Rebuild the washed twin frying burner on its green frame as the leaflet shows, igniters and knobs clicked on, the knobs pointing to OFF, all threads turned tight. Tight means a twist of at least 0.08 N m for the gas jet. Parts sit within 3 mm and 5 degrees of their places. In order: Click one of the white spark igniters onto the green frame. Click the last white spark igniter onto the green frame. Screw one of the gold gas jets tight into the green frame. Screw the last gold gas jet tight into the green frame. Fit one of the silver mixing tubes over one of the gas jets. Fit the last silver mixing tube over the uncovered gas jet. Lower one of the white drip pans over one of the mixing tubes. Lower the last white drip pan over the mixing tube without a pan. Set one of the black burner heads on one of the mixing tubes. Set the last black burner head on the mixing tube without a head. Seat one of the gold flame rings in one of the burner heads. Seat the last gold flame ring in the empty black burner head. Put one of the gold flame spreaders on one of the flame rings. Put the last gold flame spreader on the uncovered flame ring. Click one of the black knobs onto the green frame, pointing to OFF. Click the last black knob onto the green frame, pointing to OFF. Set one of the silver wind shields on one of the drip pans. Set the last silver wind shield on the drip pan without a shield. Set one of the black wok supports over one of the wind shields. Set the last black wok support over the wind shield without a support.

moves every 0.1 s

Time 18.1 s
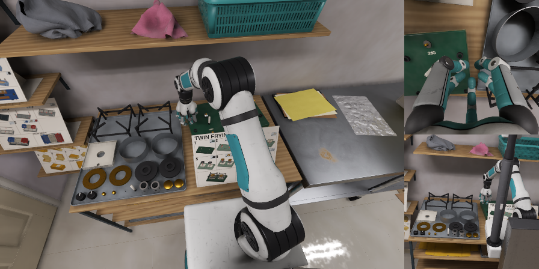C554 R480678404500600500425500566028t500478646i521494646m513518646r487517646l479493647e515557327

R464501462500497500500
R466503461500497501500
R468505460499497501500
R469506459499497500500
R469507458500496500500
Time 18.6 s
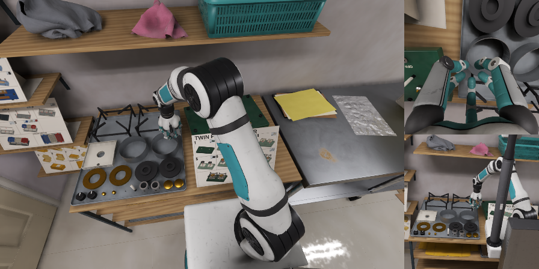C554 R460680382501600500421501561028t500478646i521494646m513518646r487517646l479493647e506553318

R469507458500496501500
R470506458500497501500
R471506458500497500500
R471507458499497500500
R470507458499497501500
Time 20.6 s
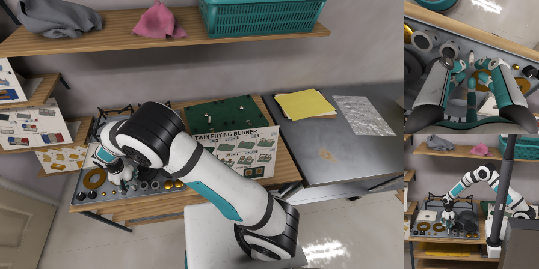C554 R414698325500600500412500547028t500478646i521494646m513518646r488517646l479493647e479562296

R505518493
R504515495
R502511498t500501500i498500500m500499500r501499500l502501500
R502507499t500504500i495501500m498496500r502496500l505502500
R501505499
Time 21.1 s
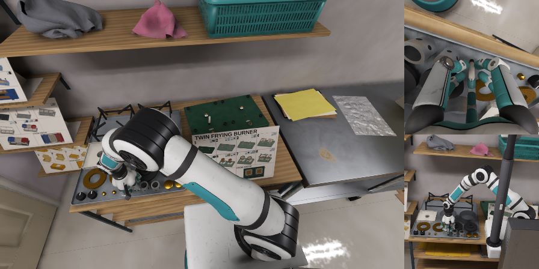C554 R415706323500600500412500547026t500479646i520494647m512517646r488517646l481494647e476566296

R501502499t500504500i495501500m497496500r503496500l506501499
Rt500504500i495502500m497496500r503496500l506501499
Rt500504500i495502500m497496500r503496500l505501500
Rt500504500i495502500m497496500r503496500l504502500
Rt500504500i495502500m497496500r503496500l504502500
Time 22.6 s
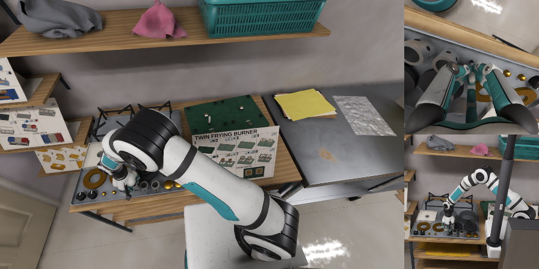C554 R415707323500600500412500547005t500489645i510497646m506509646r494508646l490497646e476566296

R502483500
R503476502
R506472507500501500500
R512470518
R519470529500501500500
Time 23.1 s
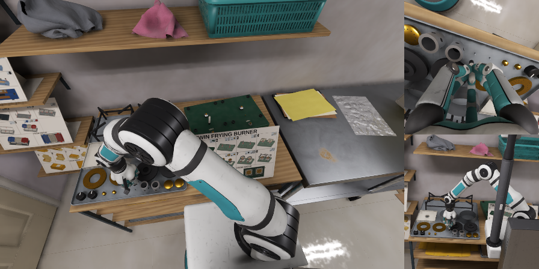C554 R418695328500600500412500548005t500489645i510497646m506509646r494508646l490497646e482558297

R525475537500502500500
R530481540500502499500
R532485540500502499500
R534485538500503500500
R536485536
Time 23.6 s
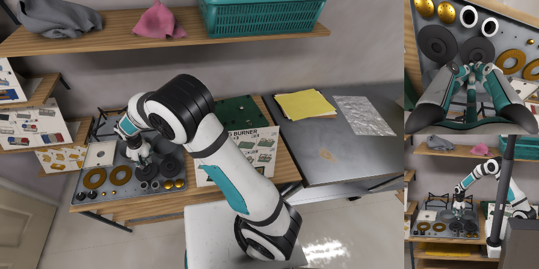C554 R434684349500600499414500552005t500489645i510497646m506509646r494508646l490497646e494552304

R537485535501502500500t500521485m482472473r520474474
R538485534501503500500
R540485533500503499500
R541485531500502499500
R542485530500502500500
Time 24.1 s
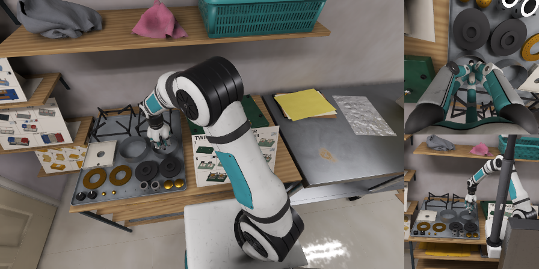C554 R455676368500600499417500555005t500489645i511497646m507509646r494508646l490497646e506547310

R543485528501502500500
R544486527501502499500
R544488527500503499500
R545490527
R546494526500502500500
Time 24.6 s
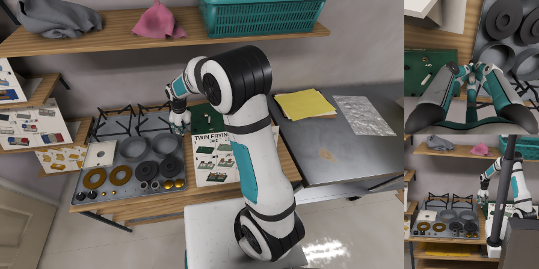C554 R479670384500600499419500559005t500489645i511497646m507509646r494508646l490497646e518544314

R547497525501503500500
R548499525501503499500
R548499524500502499500
R547499524500502500500
R547499524501503500500
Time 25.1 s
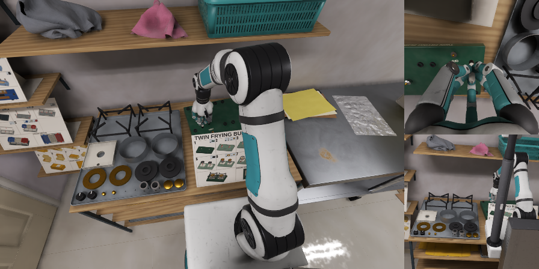C554 R505669398499600500422500563005t500489645i511497646m507509646r494508646l490497646e528546320

R548502523500503499500
R548505524500502499500
R547508525501502500500
R546511524501503500500m481472472l532510473
R545511524
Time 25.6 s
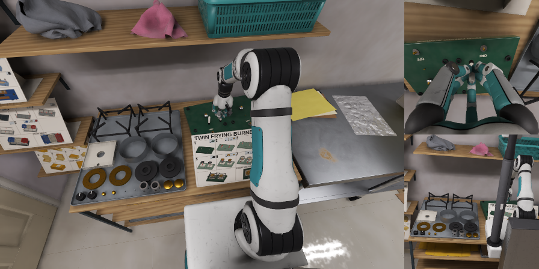C554 R531673412499600500425500566005t500489645i511497646m507509646r494508646l490497646e538552329

R545511525500502499500
R545511526500503499500
R544512527501503500500
R543512528501502500500
R542512528501502500500
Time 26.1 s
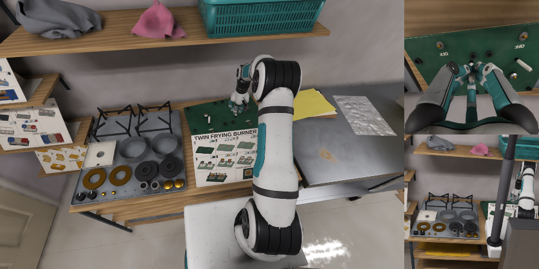C554 R555680428500600499428500570005t500489645i511496646m506509646r494508646l490497646e549566340

R539512528501503500500
R535512527
R526513520501501499500
R517515513501501499500
R508513507
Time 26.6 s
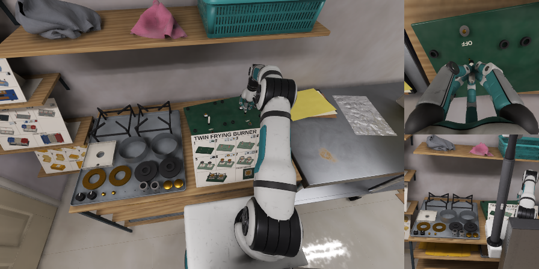C554 R572688440500600500431500572005t500489645i511496646m506509646r494508646l490497646e556585348

R504511503i468512473r519474475
R502505500
hold
hold
R500499499
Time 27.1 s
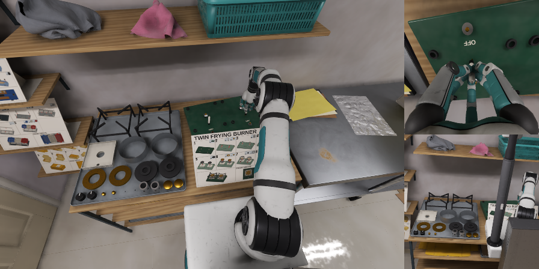C554 R573691441500600500431500572005t500489645i511497646m506509646r494508646l490497646e557588349

hold
R499500498
R498501497
R498502498
R500503499
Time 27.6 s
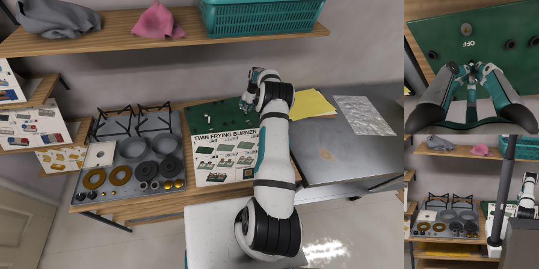C554 R572692441500600500431500572005t500489645i511497646m506509646r494508646l490497646e557588349

R500504499
R500504499
R500504499
R500504499
R500504499
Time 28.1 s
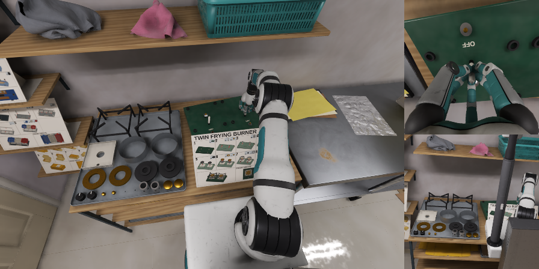C554 R572695441500600500431500572005t500489645i511497646m506509646r494508646l490497646e557589349

R500506498
R500508498
R500510498
hold
Ri467510472m480473473r519474473
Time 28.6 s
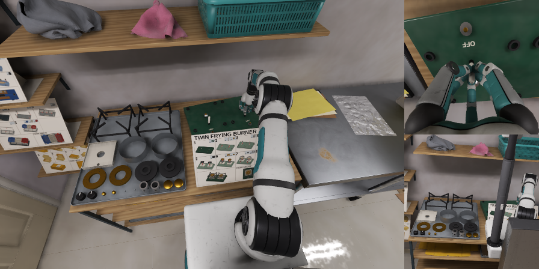C554 R572695442500600501431500572005t500489645i511497646m506508646r494508646l490497646e557590350

hold
hold
R500503498
R500498498
R500498498
hold
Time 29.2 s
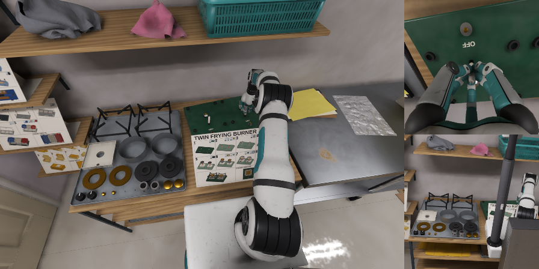C554 R572695441500600500431500572005t500489645i510496646m506509646r494508646l490497646e557590349

hold
hold
hold
R500497499t500512493i482506488m489485488r511485488l518506488
Rt500501500i499500500m500499500r501500500l501500500
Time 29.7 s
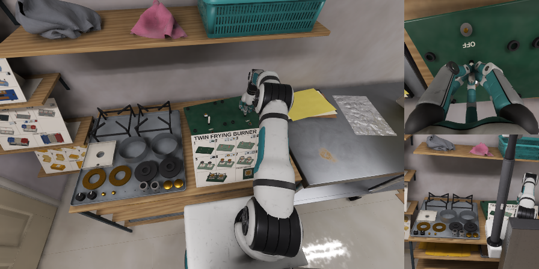C554 R572695441500600500431500572006t500489646i511496647m506509646r494508646l490496646e557589349

R499497499t500499500i501500500m500501500r500501500l499500500
hold
Rt500500499i500500499m500500499r500500499l500500499
R500498499t500500499i500500499m500500499r500500499l500500499
Rt500496499i504499499m503504499r497504499l496499499
Rt500493499i507498499m505507499r495507499l493498499
Rt500492500m504506500r496506500l492498499
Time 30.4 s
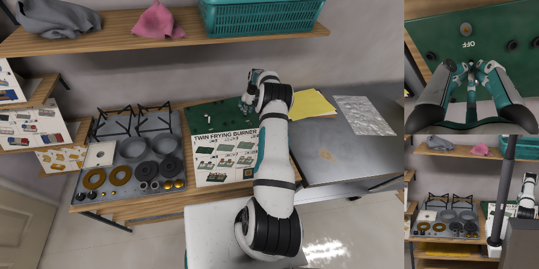C554 R572694441500600500431500572016t500483645i515495646m509513646r491512645l485495646e557589349

Rt500496501i504499501l495499501
R500499498t500500501m501501501l498500501
R499499498r500500501
Rr500500501l501500500
hold
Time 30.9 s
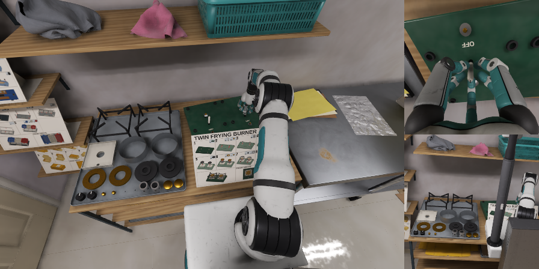C554 R572694441500600500431500572024t500480646i519494647m512516647r488516647l481494647e557589349

hold
R500490498t500498500i501500500m501501500r499501500l499500500
R499480498
R494470497
R487467495499501501500r500501500
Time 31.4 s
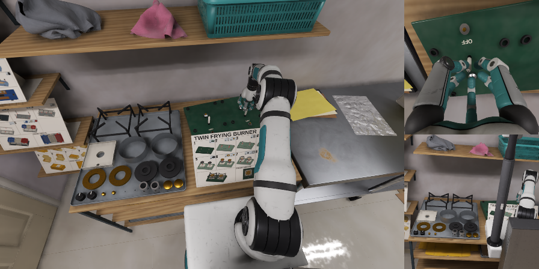C554 R570685440500600500431500572027t500478646i520493647m513517647r487517647l480494647e556583347

R473472492
R460483488
R453491485500501499500
R449497484
R448499483
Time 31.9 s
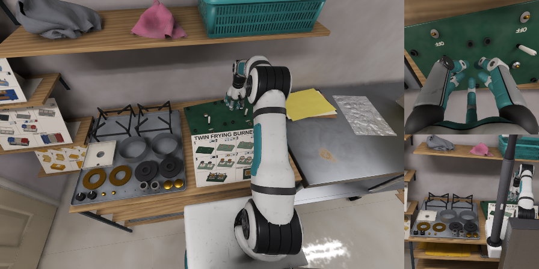C554 R546678434500600500432500573027t500478646i520493647m513517647r488517647l480494647e546571343

R449499482500501501500
R450499481
R450499480500501500500
R450499479
R451499479500501501500
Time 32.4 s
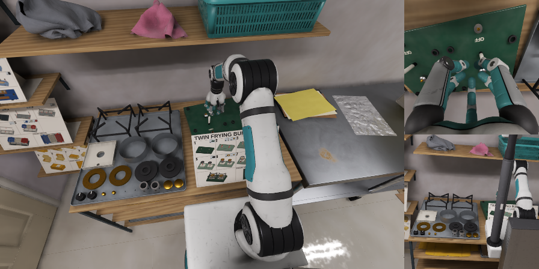C554 R518678423501600500433500574027t500478646i520493647m513517647r488517647l480494647e533563337

R451501478500501501500
R452503478
R452505477499501500500
R453506476499502500500
R454506475
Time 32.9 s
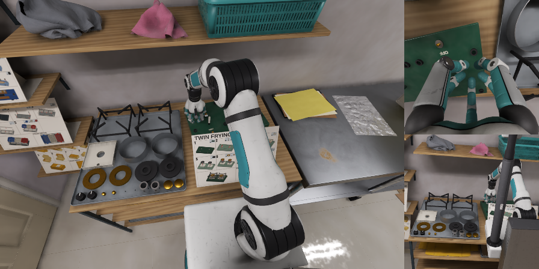C554 R490681411501600500435501576027t500478646i520493647m513517647r488517647l480494647e520561332

R454506474500501501500
R454507474
R455507473500501501500
R455507472
R455506471500501501500
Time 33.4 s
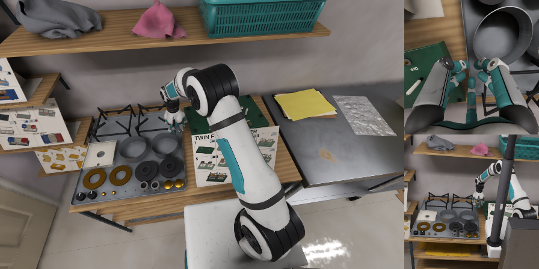C554 R464686397500600500437500577027t500478646i520493647m513517647r488517647l480494647e508561327

R456506471
R457506470500501500500
R457507469500501500500
R457507468500501501500
R458506468500501501500
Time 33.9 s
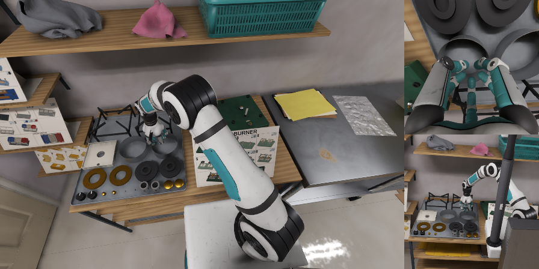C554 R439690380500600500438500579027t500478646i520493647m513517647r488517647l480494647e495564321

R459506467
R459507466500501501500
R459506466500501501500
R460506465500501500500
R461506465500501500500
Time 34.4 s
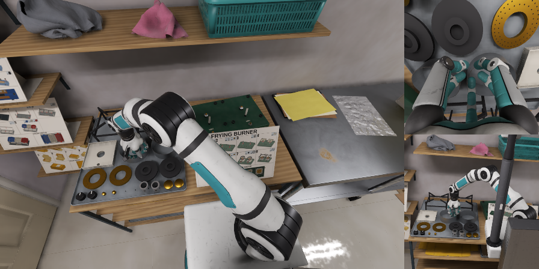C554 R416694361501600500440500580027t500478646i520493647m513517647r488517647l480494647e483570313

R462507464500501501500
R462507463500501501500
R462507463500501501500
R463508462500501501500
R464508461
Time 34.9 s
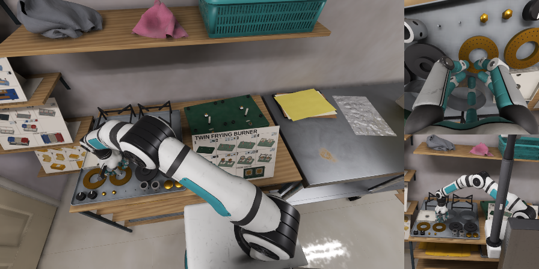C554 R394699341500600500441500581027t500478646i520493647m513517647r488517647l480494647e472579304

R464508462500501501500
R467507464
R472506467499501500500
R479504473
R485503481500501501500
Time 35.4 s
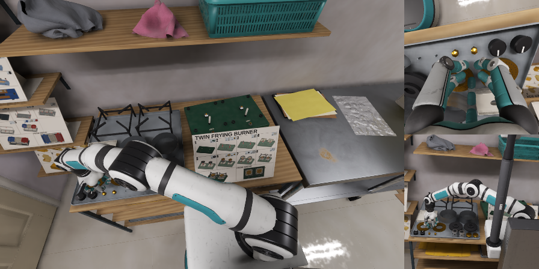C554 R378703324501600500443501582027t500478646i520493647m513517647r488517647l480494647e464591295

R493501490
hold
hold
hold
R501499499
hold
